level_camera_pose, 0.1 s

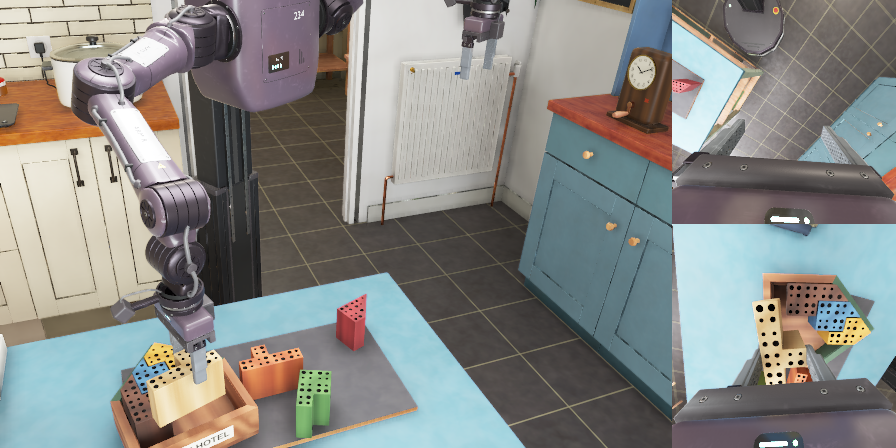R -214 679 715, 0 100 0, -63 0 77, 57. L 346 373 1402, 0 100 0, 62 0 79, 110. Camera 869, 2 50 87, 100 -3 0
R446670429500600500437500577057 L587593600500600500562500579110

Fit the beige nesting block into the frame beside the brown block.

R442672426500600500444500583047 L587593601
